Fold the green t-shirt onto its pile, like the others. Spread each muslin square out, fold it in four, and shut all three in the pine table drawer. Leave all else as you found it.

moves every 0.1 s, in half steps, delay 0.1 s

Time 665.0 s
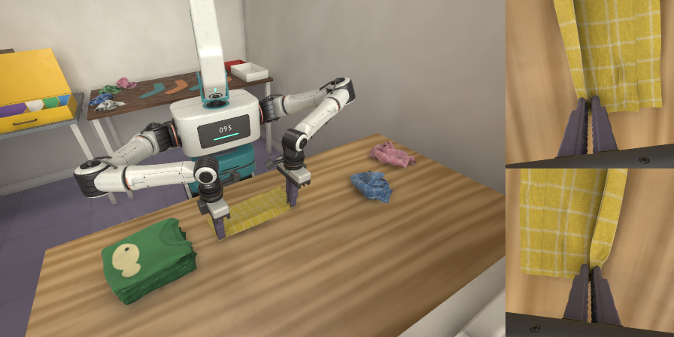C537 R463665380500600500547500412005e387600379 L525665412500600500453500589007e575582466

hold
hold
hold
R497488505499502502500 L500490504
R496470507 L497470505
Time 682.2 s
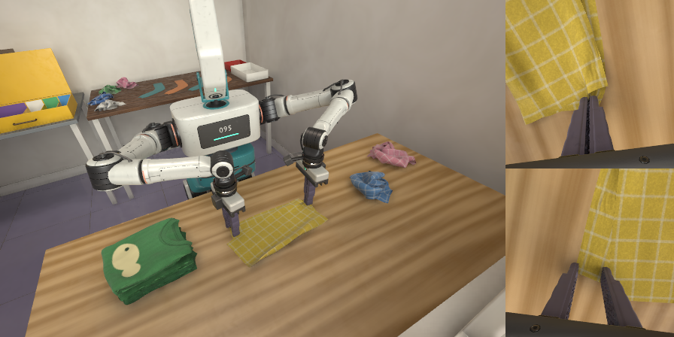C537 R472665385500600500554500416034e397595379 L541665412500600499466500594002e581587475

R504504497
R504504497499500502497
hold
R502504496502500501496
R503504495
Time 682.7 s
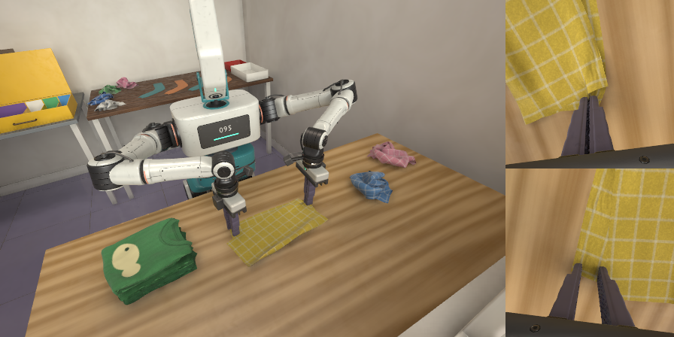C537 R473665384500600500554500416020e398595379 L541665412500600499466501594002e581587475

R503504495500500500497
hold
R502504496500500500497
R503504495
R503504495501500503493
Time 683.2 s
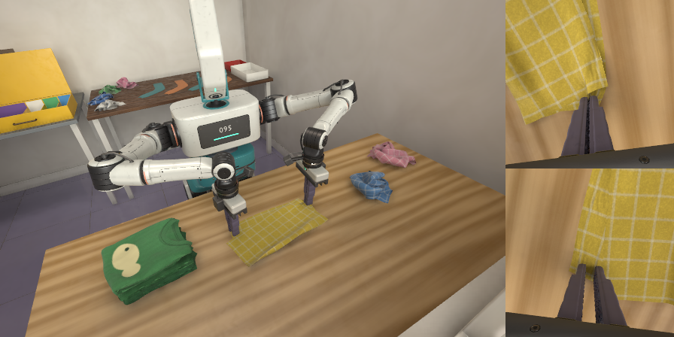C537 R474665383500600500554500416013e399595379 L541665412500600499466500594002e581587475

R504504493501500503493
R504504493500500500495
hold
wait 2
R500498500500502500500
R499490502500504500514
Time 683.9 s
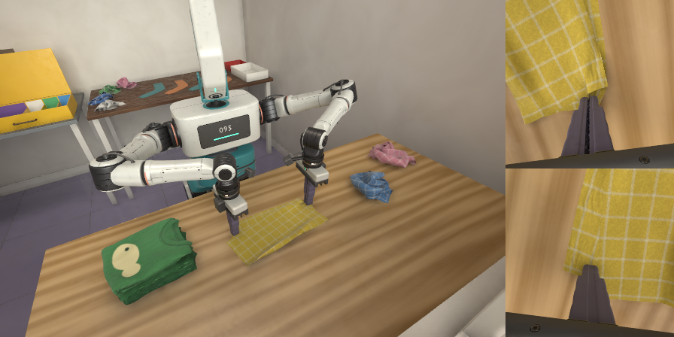C537 R474665382500600501554501416000e399595379 L541665412500600499466501594002e581587475

R498486504497504501500
R499486506499504502528
R500490509500506500500
R500494509500506500521
R498498508498504499500
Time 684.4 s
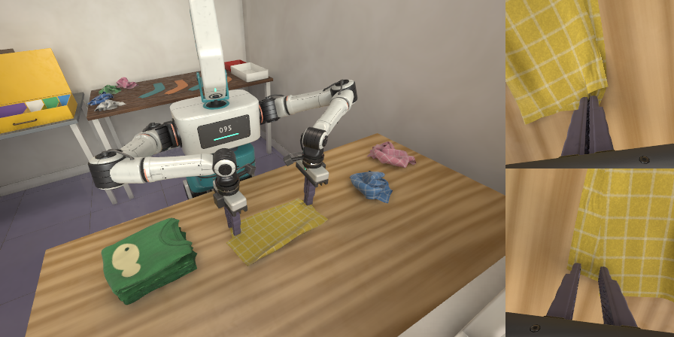C537 R474662383500600500551500414028e399593379 L541665412500600499466500594002e581587475

R499502506498504499500
R501508503
R500510500
R500510500
R500512500
